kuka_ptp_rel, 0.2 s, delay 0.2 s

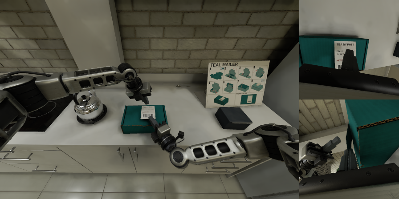R joints 55 34 -111 113 128 66 -158, 436 -8 919, 88 48 -5, -4 -2 -100, 0. L joints 83 25 -90 86 -96 64 55, 523 17 958, 19 -34 -92, -14 -94 32, 0. Torso joints 445. Base. Head 0 41. Camera 124 0 1326, 75 0 -66, 0 -100 0

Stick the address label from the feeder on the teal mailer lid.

R: PTP_REL {A1 -0.11, A2 -0.10, A3 -0.03, A4 -0.10, A5 -0.07, A6 0.06, A7 0.01}
R: GRIP(0.0)
L: PTP_REL {A1 -0.01, A2 0.07, A3 -0.09, A4 0.15, A5 -0.17, A6 -0.17, A7 0.43}
